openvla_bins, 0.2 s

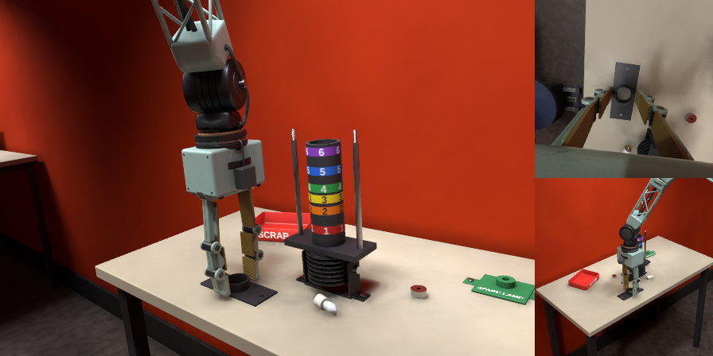R -57 175 808, 9 97 22, 68 -22 70, 62. Camera 378, -9 -97 -22

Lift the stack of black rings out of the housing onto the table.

127 118 126 128 128 128 90
